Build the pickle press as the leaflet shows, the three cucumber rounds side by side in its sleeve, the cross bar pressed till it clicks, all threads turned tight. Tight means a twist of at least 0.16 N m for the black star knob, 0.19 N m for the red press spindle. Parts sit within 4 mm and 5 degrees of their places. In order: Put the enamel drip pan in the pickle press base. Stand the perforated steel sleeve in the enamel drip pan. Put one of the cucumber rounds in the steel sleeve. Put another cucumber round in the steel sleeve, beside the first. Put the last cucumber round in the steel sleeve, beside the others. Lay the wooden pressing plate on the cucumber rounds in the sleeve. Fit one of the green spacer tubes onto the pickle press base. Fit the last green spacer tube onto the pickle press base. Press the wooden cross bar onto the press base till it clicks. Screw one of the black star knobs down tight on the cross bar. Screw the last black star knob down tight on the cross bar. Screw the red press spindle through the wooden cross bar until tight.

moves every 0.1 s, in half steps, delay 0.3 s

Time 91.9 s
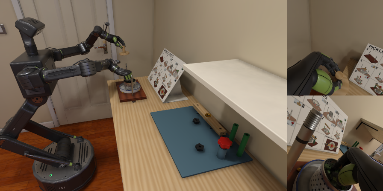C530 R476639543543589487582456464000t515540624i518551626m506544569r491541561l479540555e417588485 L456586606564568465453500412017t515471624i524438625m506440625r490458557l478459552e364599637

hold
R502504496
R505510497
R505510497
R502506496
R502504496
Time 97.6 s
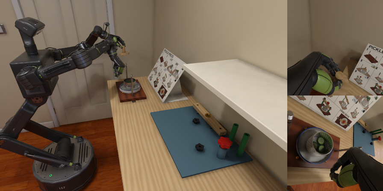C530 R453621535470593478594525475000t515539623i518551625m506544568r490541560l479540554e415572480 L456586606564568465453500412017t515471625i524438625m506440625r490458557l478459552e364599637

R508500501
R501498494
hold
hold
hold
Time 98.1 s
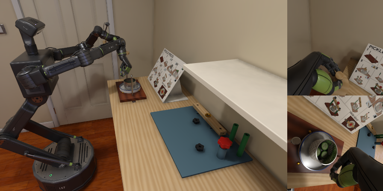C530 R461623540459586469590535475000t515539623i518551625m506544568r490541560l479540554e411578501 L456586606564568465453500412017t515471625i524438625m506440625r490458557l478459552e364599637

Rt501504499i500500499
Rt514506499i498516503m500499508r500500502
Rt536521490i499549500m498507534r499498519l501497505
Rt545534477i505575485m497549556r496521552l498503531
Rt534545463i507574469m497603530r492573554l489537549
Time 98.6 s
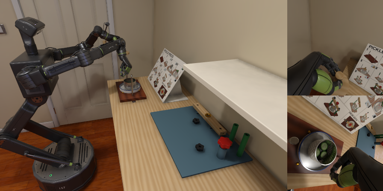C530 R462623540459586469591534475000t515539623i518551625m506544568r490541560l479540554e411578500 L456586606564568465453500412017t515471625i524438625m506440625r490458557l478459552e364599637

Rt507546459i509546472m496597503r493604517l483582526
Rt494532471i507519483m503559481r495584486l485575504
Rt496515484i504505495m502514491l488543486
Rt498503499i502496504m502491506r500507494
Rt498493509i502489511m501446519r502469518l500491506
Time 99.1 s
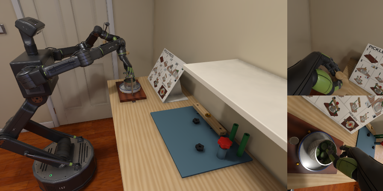C530 R462623540459586469591534475033t564586589i523638603m502632619r483605621l474575604e411578500 L456586606564568465453500412017t515471625i524438625m506440625r490458557l478459552e364599637

Rt490485516i502477518m501404493r506415512l507450513
Rt480480516i502476517m501409452r508399470l514423488
Rt479484510i501481511m501448439r506431441l514435460
Rt484493503i500488505r503476450l512469455
Rt494497501i500494502l505496472
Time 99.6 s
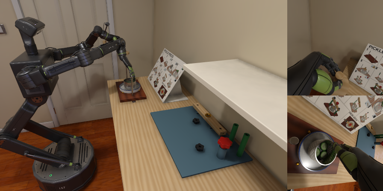C530 R462623540459586469591534475001t554595584i528631609m504592626r485607619l464602600e411578500 L456586606564568465453500412017t515471625i524438625m506440625r490458557l478459552e364599637

Rt498497501m500501496r500501494
R498502497r500501496l500501496
R500518493
R503536491l500500499
R505544489
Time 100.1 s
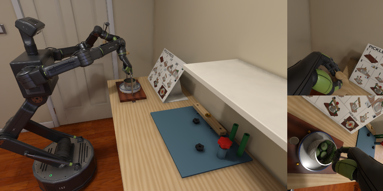C530 R462623540459586469591534475000t533581594i529610621m505540565r491537561l478537556e411578500 L456586606564568465453500412017t515471625i524438625m506440625r490458557l478459552e364599637

R501544492
R500538493
R498532494
R498524497
R498514497
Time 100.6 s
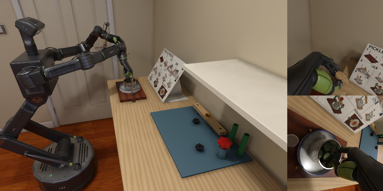C530 R463632538459586469591534475000t533578595i529610621m505541564r491538558l478537554e413583498 L456586606564568465453500412017t515471625i524438625m506440625r490458557l478459552e364599637

R498506497
hold
hold
hold
R498498501
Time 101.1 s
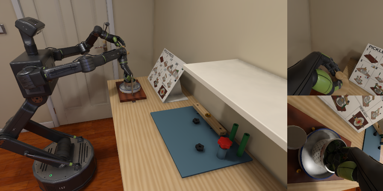C530 R463638538459586469591534475000t533578595i529610621m505541564r491538558l478537554e414586496 L456586606564568465453500412017t515471625i524438625m506440625r490458557l478459552e364599637

R498498504
R497498507
R498498504
R497498502
R497498502
R497498502
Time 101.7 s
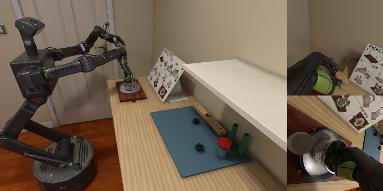C530 R463638539459586469591534475000t533578595i529610621m505541564r491538558l478537554e413586498 L456586606564568465453500412017t515471625i524438625m506440625r490458557l478459552e364599637

R497498502
hold
R498494497
R497480492
R496464491
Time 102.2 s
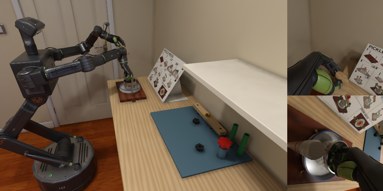C530 R463638541459586469591534475000t533578595i529610621m505541564r491538558l478537554e412587500 L456586606564568465453500412017t515471625i524438625m506440625r490458557l478459552e364599637

R495450493
R494440495
R495440496
R495452496
R497472495
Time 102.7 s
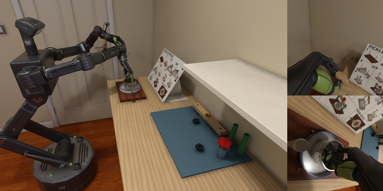C530 R463632540459586470591534475000t533578595i529610621m505541564r491538558l478537554e412583500 L456586606564568465453500412017t515471625i524438625m506440625r490458557l478459552e364599637

hold
R498498497
hold
hold
Rt500493508i499500501m500499504
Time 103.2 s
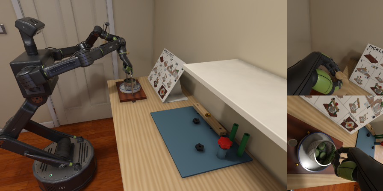C530 R462622540459586469591534475000t533578595i529610621m505541564r491538558l478537554e410579502 L456586606564568465453500412017t515471625i524438625m506440625r490458557l478459552e364599637

Rt497472524i497498502m500500523r500500501
Rt490436531i496494503m500526552r500500502l501500501
Rt488427522i496496502m501559555r500501505l501500502
Rt486438506l501501504
Rm501538510
Rt494483496m500518500r500500502
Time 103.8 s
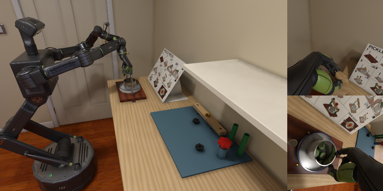C530 R462622540459586469591534475024t528538624i526606624m505548604r491538560l478537555e410579502 L456586606564568465453500412017t515471625i524438625m506440625r490458557l478459552e364599637

Rm500511499r500500502
Rr500501501l500501501
R497494495t500506501i500492502m500493500r499502502
R497482485505502497500t500511501i500484501m500487500
R495468472511504492500t500515501i500485501m500487500 L498498494
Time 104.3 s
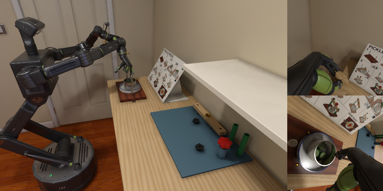C530 R462622540459586469591534475096t515488623i524606624m506605625r491539565l479538558e410579502 L456586606564568465453500412017t515471625i524438625m506440625r490458557l478459552e364599637

R492458457521506488500t500512500i500489500m500488500e522464399 L503498476
R489454446526506484500t500512500i500489500m500488500 L510502452501502502500
R490456441529508482500t500513500i500489500m500488500 L516502428501504504500
R489464442530508484500t500513500i500489500m500488500 L520504413501506504500
R489472442530508484500t500504500i499500500m500499500r500500499 L524504405501506504500
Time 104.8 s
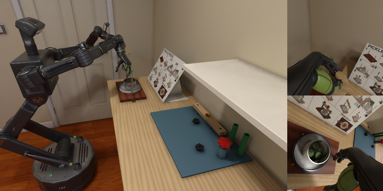C530 R462615534465592480592530476070t515504624i524588626m506589625r490540566l479539559e414574488 L457587603564568465452500412017t515471625i524438625m506440625r490458557l478459552e365599636

R490478444529508482500t500507499i499498499m500497499r500500498l500500498 L524506405501506504500e547488445
R490484444529510482500t500498500i500499500m500499500r501500500l501500500 L522508402501506504500e546486441
R487490443529510482500t500504500i500494500m500495500r500500499 L523512404500506503500
R490494444529508482500t500501500i500497500r500500501l500500501 L522522406500506503500
R490498444529508482500t500505500m500499500 L521538412501504504500
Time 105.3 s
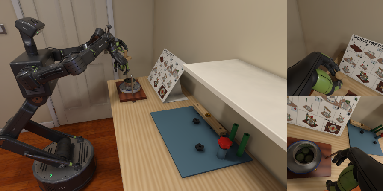C530 R460608520481598510595521476046t515517624i523578625m506579625r490540565l478539558e414571455 L464589579559571462448498415017t515471625i524438625m506440625r490458557l478459552e377597624

R488496445529508482500t499500500 L517552423501504504500e523516450
R488496445529508482500 L515564434500504503500e517524459
R488496448529508482500e446532418 L512570448498504501500e512532468
R488496448529508482500t500499500 L507572458e507536475
R489498446529508482500 L503560476498502501500
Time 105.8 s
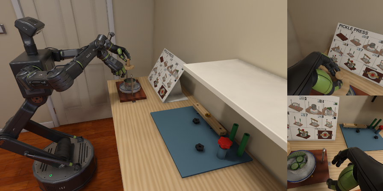C530 R458607505500593538596511473040t515520624i523575625m506575625r490540566l478539559e405579427 L470600554554574460444496417017t515471625i524438625m506440625r490458557l478459552e387598607

R489498446529508482500 L500544493
R489498449529508482500 L497524500
R490498454527508483500
R493496461522506487500
R493496473515504490500
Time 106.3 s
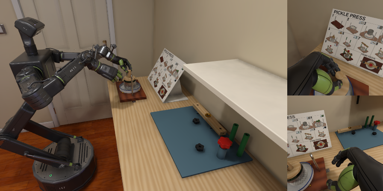C530 R457606491518577562595503468042t515518624i523575625m506576625r490540566l478539559e388588406 L472616546552574458442495418017t515471625i524438625m506440625r490458557l478459552e388607602

R494498487
R498498497502502499500
hold
hold
hold
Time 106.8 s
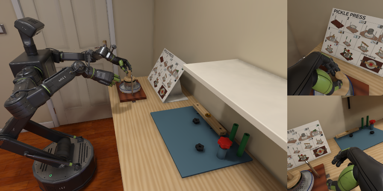C530 R455606483527564571593500464042t515518624i523575625m506576625r490540566l478539559e375594398 L472616546552574458442495418017t515471625i524438625m506440625r490458557l478459552e388608602

hold
R496496505 L497498502
L496496505
R496498505
hold
R497498502
hold
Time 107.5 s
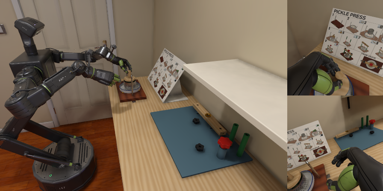C530 R456605484528564571593500464042t515518624i523575625m506576625r490540566l478539559e375594398 L472616547552574458442495418017t515471625i524438625m506440625r490458557l478459552e388608602

hold
L496500501503500500500
L494500499
L494500499
L496506501
L497514502
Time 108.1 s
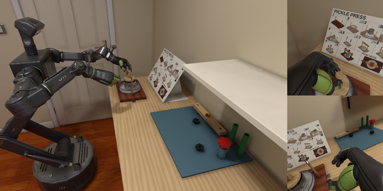C530 R455606484527564571593500464042t515518624i523575625m506576625r490540566l478539559e375594398 L472617547552575459442495418017t515471625i524438625m506440625r490458557l478459552e388607602

L497516502
hold
L498502501
hold
hold
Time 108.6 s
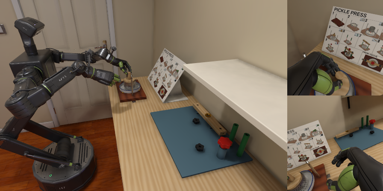C530 R455606484527564571593500464042t515518624i523575625m506576625r490540566l478539559e375594398 L471620546552575459442495418017t515471625i524438625m506440625r490458557l478459552e388609602

L497512502500500503500
L497526502
L497532502498500501500
L497532502498500501500
L495530503
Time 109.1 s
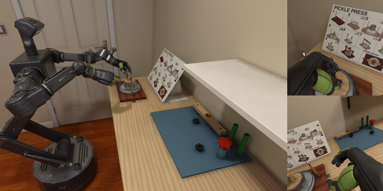C530 R455606484527564571593500464042t515518624i523575625m506576625r490540566l478539559e375594398 L471622546551576459442495418017t515471625i524438625m506440625r490458557l478459552e387610602

L497522502e498504504
Le500498503
L497502502
hold
hold
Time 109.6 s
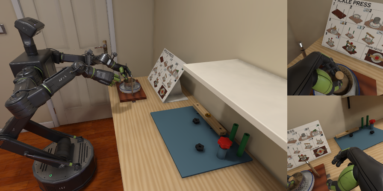C530 R455606484527564571593500464042t515518624i523575625m506576625r490540566l478539559e375594398 L471630546551575458442494418017t516472625i524439625m506440625r490458557l478459552e386614603

Lt500496499i499503499
L498498501t499500500i500500501
Lt500502500i500498500m500498500
L498494501t500504500i500496500m500495500
L497476502t500508500i500490499m500488500r500500502l500500502
L498454504i500492500m500490500
L499434516500494497500t500502500r500502506l501502505
L498424533500488497500r500501505
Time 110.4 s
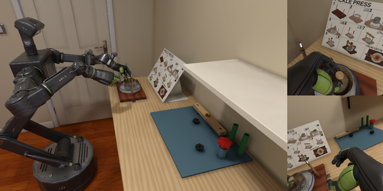C530 R456606484527564571593500464042t515518624i523575625m506576625r490540566l478539559e375594398 L471629547550576458443494418024t516475625i524435626m506437625r490458557l478459552e386614603

L498426553499482496500t500498500r500501505l500500503
L499438572500476493500r500500502l500500502e494466523
L499458586500470490500r500500502l500500502
L500476595502466489500
L501490597502466489500
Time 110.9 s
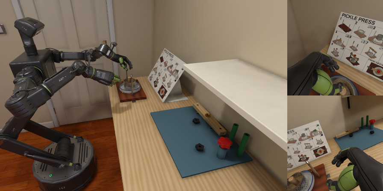C530 R455606484528564571593500464042t515518624i523575625m506576625r490540566l478539559e375594398 L472612555557574464451495413035t516478625i524429626m506428625r490460564l478460558e387606604

L500492595500466490500e488498525
L499490593500466490500e487494526
L500484588501470492500
L500482570503476493500
L500484549501482494500
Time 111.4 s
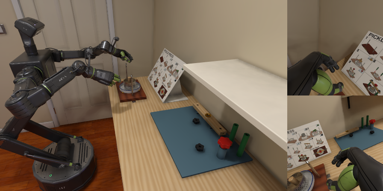C530 R455606484527564571593500464042t515518624i523575625m506576625r490540566l478539559e375594398 L473606584573567488484499401035t516478625i524429626m506428625r490459566l478461559e383603614

L498490526500490497500
hold
hold
hold
B501499499
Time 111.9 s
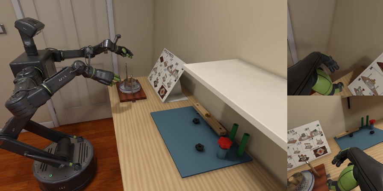C530 R456606484528564571593500464042t515518624i523575625m506576625r490540566l478539559e375594398 L473603596576565499498500400034t516478625i524429626m506428625r490459566l478461559e382602616

B504494495
B508487490
B513480484
B517474479
B521468475
B524463470
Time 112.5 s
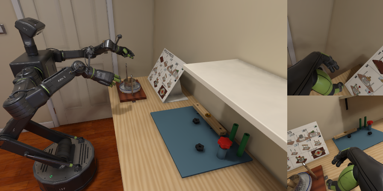C530 R457605479529565571593500462042t515518624i523575625m506576625r490540566l478539559e376594395 L478603591576564497496500400034t516478625i524429626m506428625r490459566l478461559e386602613

B527458466
B530453462
B532449459
B533446457
B535443455
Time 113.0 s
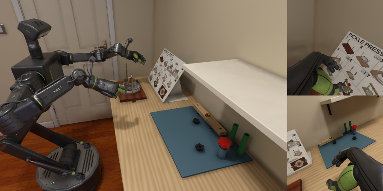C530 R469605446537565567588500452042t515518624i523575625m506576625r490540566l478539559e378594374 L502603555575565488484500401034t516478625i524429626m506428625r490459566l478461559e411602590

B536442454
B537441453
B537441453
B536441453
B535443454
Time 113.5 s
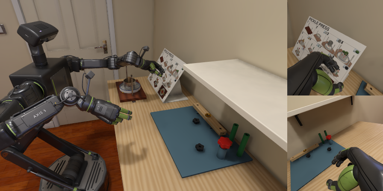C530 R479606394548564560578500438042t515518624i523575625m506576625r490540566l478539559e377594340 L530603496572565476468500405034t516478625i524429626m506428625r490459566l478461559e445602547

B534445456
B532448459
L499498506 B530452462
B528456465
B525461468
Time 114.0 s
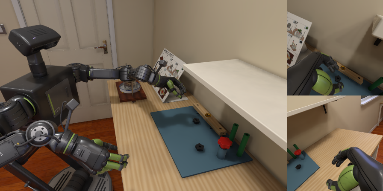C530 R480606340557564551566500425042t515518624i523575625m506576625r490540566l478539559e370594304 L548603431567565464452501412034t516478625i524429626m506428625r490459566l478461559e474602496

B522466473
B518472478
B514479483
B510485487
B506492493
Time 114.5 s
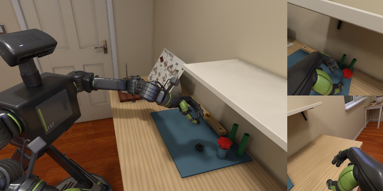C530 R475606303563564543556500417042t515518624i523575625m506576625r490540566l478539559e361594280 L554603385562565456441501419034t516478625i524429626m506428625r490459566l478461559e489602457

hold
hold
hold
hold
hold
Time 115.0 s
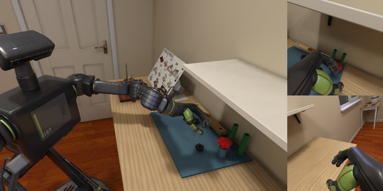C530 R473605294565564541554500416042t515518624i523575625m506576625r490540566l478539559e358594272 L554603374561565454439501421034t516478625i524429626m506428625r490459566l478461559e493602444

R500498500 L505508518498502497500t499504500i500496500m500496500
L512518545494504495500
L521526568491504491500
L529532577490506490500
L542538578489506488500e486534588
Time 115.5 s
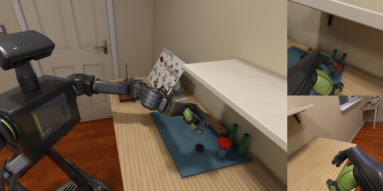C530 R473606294565564541554500416042t515518624i523575625m506576625r490540566l478539559e358594272 L555605376561563452438501422038t515479625i524427626m506427625r490459566l478461559e493603446

L550538572486506488500e483526580
L561538563488508489500
L571538553490506490500
L579534543490504490500
L584532537491504491500
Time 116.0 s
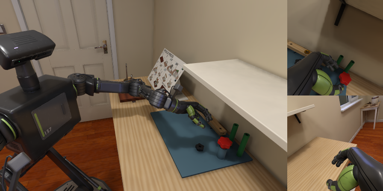C530 R473605295565564541554500416042t515518624i523575625m506576625r490540566l478539559e358594272 L566614395564551443434499425042t515482625i524425626m506424625r490459566l478461559e490612468

L583530532493504490500
L577528527493504490500e503504481
R497498502 L561522521494504495500
L543512516495502496500
L522504507498500497500
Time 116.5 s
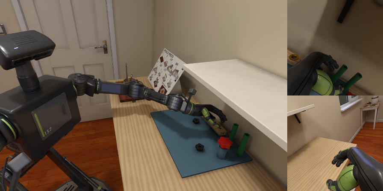C530 R474605294565564541554500416042t515518624i523575625m506576625r490540566l478539559e358594272 L589623405565541436430500429042t515482625i524425626m506424625r490459566l478461559e488618472

hold
hold
hold
R506504481500504500500 L509496489t500493500i500506500m500505500
R515512458500510500500 L521496478
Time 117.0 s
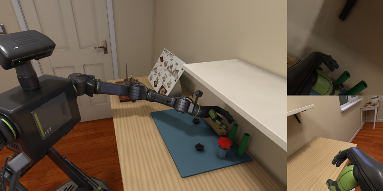C530 R473605295565564541554500416042t515518624i523575625m506576625r490540566l478539559e358594272 L597626408565538434429500430042t515482625i524425626m506424625r490459566l478461559e488618468

R523520435500518500500 L523504474i500506500m500505500
R530526421500522500500 L517510479t500494500i500506500m500505500
R533528414500524500500 L509504489t500495500i500506500m500505500
R531528412500524500500 L502498499t500495500i500506500m500505500
R531526415500524500500 Lt500495500i500507500m500505500
